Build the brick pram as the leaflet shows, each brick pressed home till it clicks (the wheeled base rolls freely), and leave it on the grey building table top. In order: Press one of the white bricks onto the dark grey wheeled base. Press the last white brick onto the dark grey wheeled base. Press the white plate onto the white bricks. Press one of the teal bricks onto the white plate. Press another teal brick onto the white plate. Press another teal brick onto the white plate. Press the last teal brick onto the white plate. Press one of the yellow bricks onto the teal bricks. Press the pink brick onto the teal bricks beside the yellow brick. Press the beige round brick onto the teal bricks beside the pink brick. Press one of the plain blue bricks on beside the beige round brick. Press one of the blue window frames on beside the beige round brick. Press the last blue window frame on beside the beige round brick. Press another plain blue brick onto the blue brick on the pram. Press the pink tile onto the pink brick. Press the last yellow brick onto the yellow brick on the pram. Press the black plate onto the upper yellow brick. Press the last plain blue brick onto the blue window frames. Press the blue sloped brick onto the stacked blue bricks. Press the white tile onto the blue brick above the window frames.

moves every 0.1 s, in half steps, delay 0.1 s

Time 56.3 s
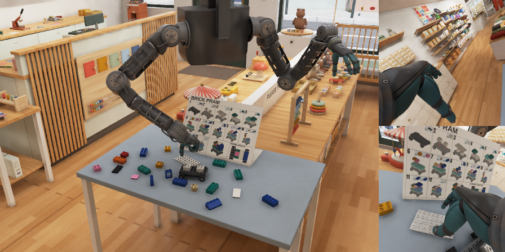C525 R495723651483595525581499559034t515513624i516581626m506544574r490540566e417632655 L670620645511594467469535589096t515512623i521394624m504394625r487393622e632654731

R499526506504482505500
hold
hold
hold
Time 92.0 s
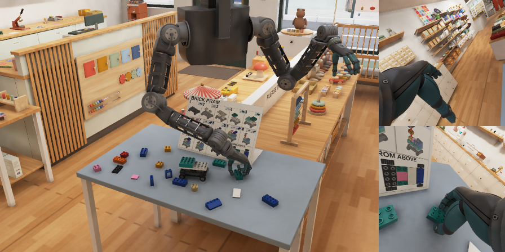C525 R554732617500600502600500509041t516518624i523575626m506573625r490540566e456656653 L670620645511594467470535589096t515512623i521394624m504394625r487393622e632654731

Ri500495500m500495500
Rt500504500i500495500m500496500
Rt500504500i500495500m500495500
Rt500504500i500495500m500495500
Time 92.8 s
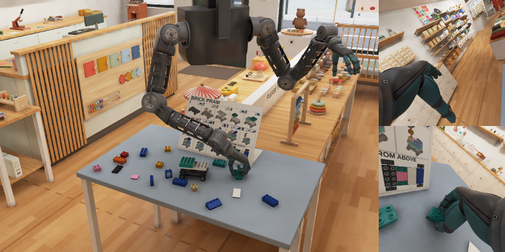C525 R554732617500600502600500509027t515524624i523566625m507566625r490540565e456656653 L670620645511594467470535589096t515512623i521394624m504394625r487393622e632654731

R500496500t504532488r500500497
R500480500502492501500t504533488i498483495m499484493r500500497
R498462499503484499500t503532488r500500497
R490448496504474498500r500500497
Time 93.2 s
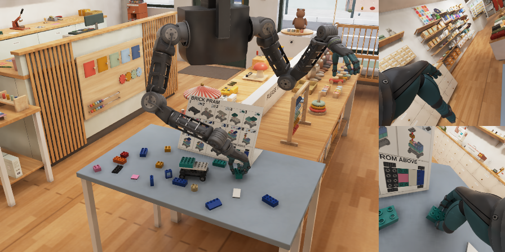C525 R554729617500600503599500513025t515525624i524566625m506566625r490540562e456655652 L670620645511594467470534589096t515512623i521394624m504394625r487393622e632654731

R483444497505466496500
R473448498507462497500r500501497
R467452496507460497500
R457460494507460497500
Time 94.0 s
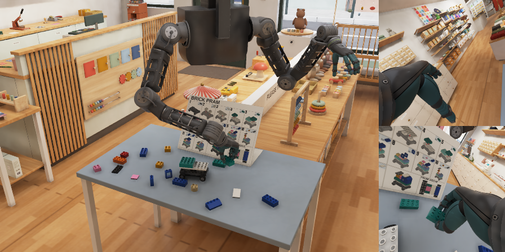C525 R540711616501599511579493560025t515525624i524566625m505566625r490542557e450647641 L670620645511594467470535589096t515512623i521394624m504394625r487393622e632654731

R442488495506460501500
R443490493506460501500
R440494494508462503500
R440496494508462503500
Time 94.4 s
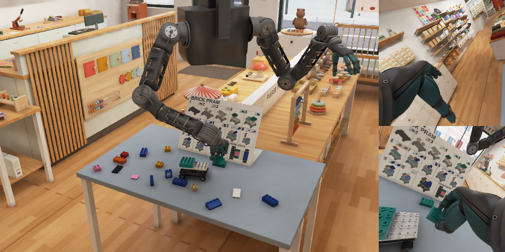C525 R528709615497599515560490580025t515525624i524566625m505566625r490543556e448644638 L670620645511594467470535589096t515512623i521394624m504394625r487393622e632654731

R440498494508462503500
R442498495508462503500
R444504496508462503500
R455512496505468503500
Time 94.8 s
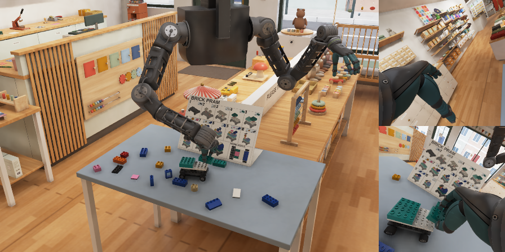C525 R515708614491598518536486592025t515525624i524566625m505566625r490543556e448641634 L670620645511594467470535589096t515512623i521394624m504394625r487393622e632654731

R472520496503476502500
R487514499
R496506500
hold
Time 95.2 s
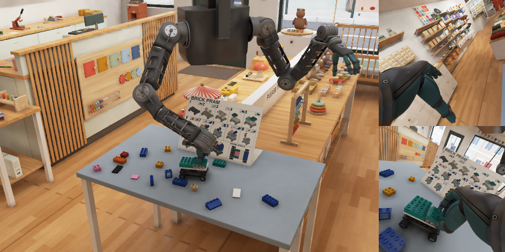C525 R510711613488597519523484596025t515525624i524566625m505566625r490543556e450640633 L670620645511594467470535589096t515512623i521394624m504394625r487393622e632654731

hold
R502500501
R502504504499498502500
R504508505499496502500
R504510505
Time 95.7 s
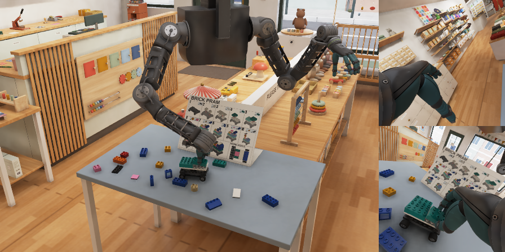C525 R510711613487597518523485596025t515525624i524566625m505566625r490543556e450640633 L670620645511594467470535589096t515512623i521394624m504394625r487393622e632654731

R502510504500498500500
R501512503
R499512502
R497510501
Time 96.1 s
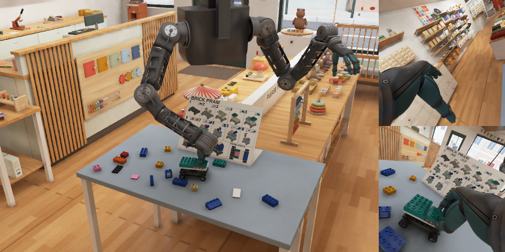C525 R511713614486597518521485597025t515525624i524566625m505566625r490543556e451641633 L670620645511594467470535589096t515512623i521394624m504394625r487393622e632654731

R498508499
R500506500
R500504500
R496502502
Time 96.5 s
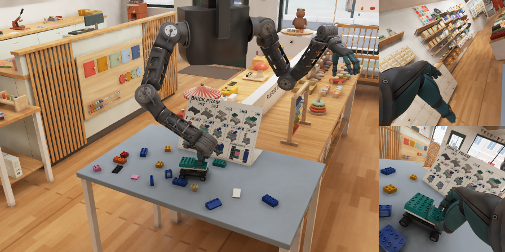C525 R510715614486597518521485597025t515525624i524566625m505566625r490543556e452642633 L670620645511594467470535589096t515512623i521394624m504394625r487393622e632654731

R496500502
R498500503i497482494
R500500504
R499502506497500498500
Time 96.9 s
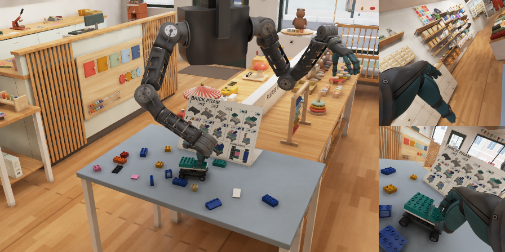C525 R510716615486597518521485597025t515525624i523566625m505566625r490543556e451642634 L670620645511594467470535589096t515512623i521394624m504394625r487393622e632654731

R495504508488500493500
R494506510480500487500
R493508512475500487500
R495510511479500489500
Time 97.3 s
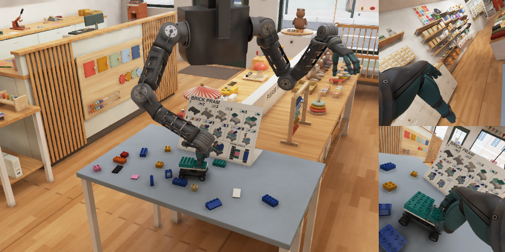C525 R509716616491599510520492598025t515525624i522566625m505565625r490543556e446641636 L670620645511594467470535589096t515512623i521394624m504394625r487393622e632654731

R497512508488500493500
R499514506
R496518507
R496522507
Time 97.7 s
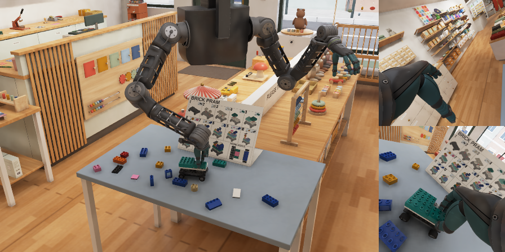C525 R509717616496600499520501598025t514525624i522565625m505565625r490543556e440640639 L670620645511594467470535589096t515512623i521394624m504394625r487393622e632654731

R495524508t504533488i499484495m500485494
R495528508
R494530510
R494530513
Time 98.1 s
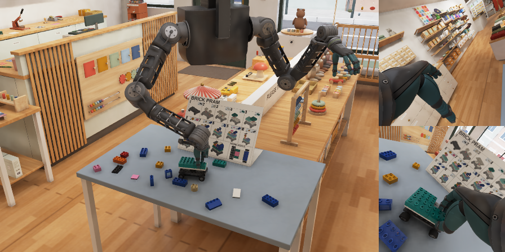C525 R509718616497600499520501598025t514525624i523565625m506565624r490543556e440640639 L670620645511594467469535589096t515512623i521394624m504394625r487393622e632654731

R501500503500500500500
R502500501502500501500
hold
hold
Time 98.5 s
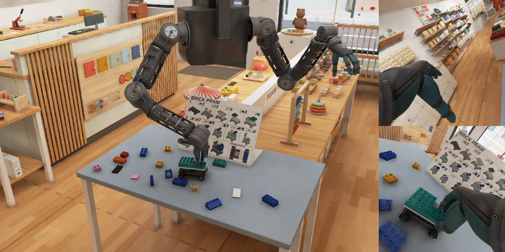C525 R509718616497600499520501598025t514524624i523565625m506565624r490543556e440640639 L670621645511594467469534589096t515512623i521394624m504394625r487393622e632655731

R499504502
hold
hold
hold
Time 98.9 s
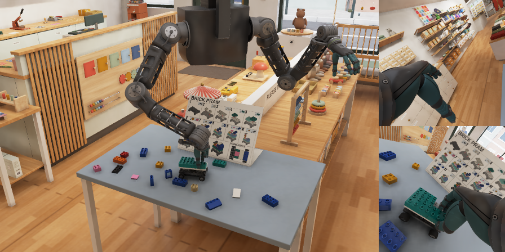C525 R509718616497600500520501598025t514524624i523565625m506565624r490543556e440640639 L670620645511594467470535589096t515512623i521394624m504394625r487393622e632654731

hold
R500506500t503526492i499488496m500488495
Rt501509498i500496499m500496499
Rt500499500i500501500m500501500
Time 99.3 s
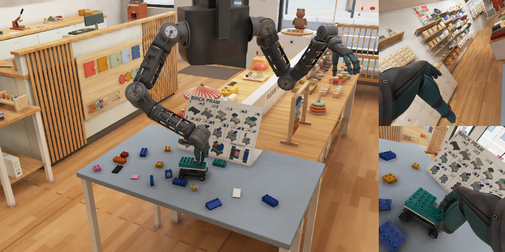C525 R509718616497600500520501598025t514524624i523565625m506565624r490543556e440641639 L670620645511594467470535589096t515512623i521394624m504394625r487393622e632654731

R497504501t500497500i499503500m500503500
R497500501t500495500i499505500m500505500
R500492500t500491500i500513500m500512500r500498504
R503472502t500493500r500497506
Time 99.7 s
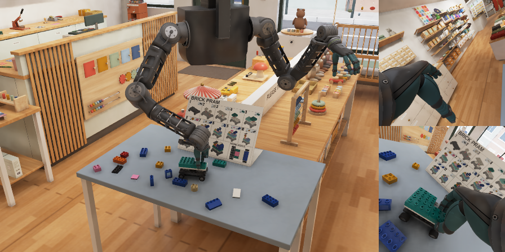C525 R509718616497600500520501598032t514521624i523568625m506568625r490543556e440641639 L670620645511594467469535589096t515512623i521394624m504394625r487393622e632654731

R509458508500502500500t500497500i501506500m500506501r500497507
R531464533500506500500r500499506
R556482561500512500500t501501500i500499500
R574496581502514501500
